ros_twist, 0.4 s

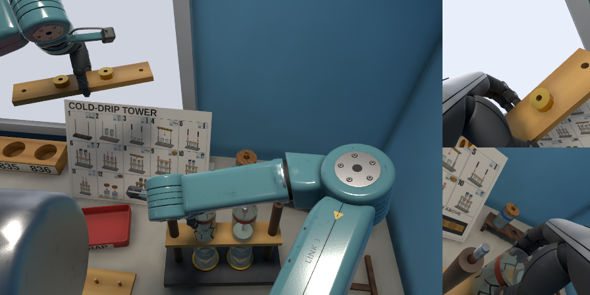R 420 -136 241, 0 0 -100, 89 -46 0, 48, tips 15 16 125, 24 79 126, 7 79 125. L 561 124 465, 0 0 -100, -90 -43 0, 53, tips 15 -13 124, 24 -81 125, 6 -81 125. Base. Camera 15 -220 894, 68 8 -73, 12 -99 1

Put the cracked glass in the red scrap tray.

right_twist: {linear: {x: 0.000, y: 0.001, z: 0.064}, angular: {x: 0.00, y: 0.00, z: 0.00}}
right_gripper: {position: 0.032}
right_thumb: {thumb_x: -0.001, thumb_y: 0.014, thumb_z: -0.003}
right_index: {index_x: -0.001, index_y: -0.018, index_z: -0.003}
right_middle: {middle_x: 0.001, middle_y: -0.017, middle_z: -0.002}
left_twist: {linear: {x: 0.000, y: 0.000, z: 0.000}, angular: {x: 0.00, y: 0.00, z: 0.00}}
left_gripper: {position: 0.038}
left_thumb: {thumb_x: 0.000, thumb_y: 0.000, thumb_z: 0.000}
left_index: {index_x: 0.000, index_y: 0.000, index_z: 0.000}
left_middle: {middle_x: 0.000, middle_y: 0.000, middle_z: 0.000}
cmd_vel: {linear: {x: 0.000, y: 0.000}, angular: {z: 0.000}}
